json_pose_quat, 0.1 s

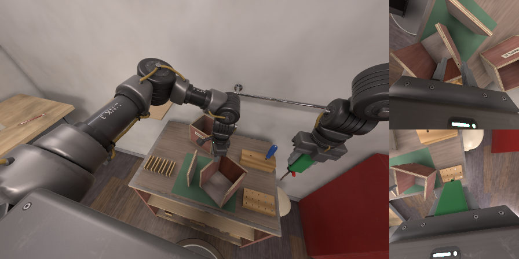R 476 -238 375, 1 1 -100, 2 -100 -1, 42. L 511 45 233, -1 4 -100, 93 36 1, 34. Base. Camera 127 24 804, 66 21 -73, 30 -95 0
{"right": {"position": [0.476, -0.238, 0.375], "rotation": [0.004, -1.000, -0.008, -0.004], "gripper": 0.042}, "left": {"position": [0.511, 0.045, 0.233], "rotation": [0.016, -0.565, -0.825, -0.015], "gripper": 0.034}, "base": [0.000, 0.000, 0.000]}

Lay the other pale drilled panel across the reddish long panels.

{"right": {"position": [0.476, -0.236, 0.378], "gripper": 0.032}, "left": {"position": [0.509, 0.064, 0.233], "rotation": [0.014, -0.493, -0.870, -0.015]}}
